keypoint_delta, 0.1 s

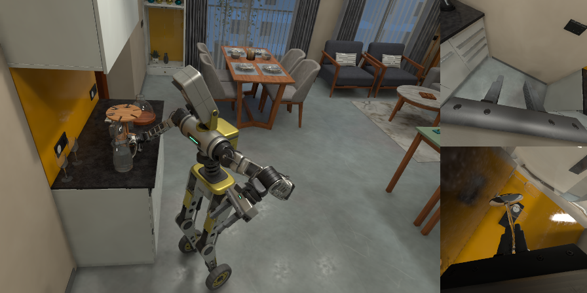R -599 1113 1569, -87 0 -49, 37 -66 -65, 7. L 49 684 587, -71 64 -30, -39 0 92, 42. Base. Camera 1211, 5 57 82, 100 -9 0

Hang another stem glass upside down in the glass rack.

R528501505499464502496470515 L500500500 B500500500
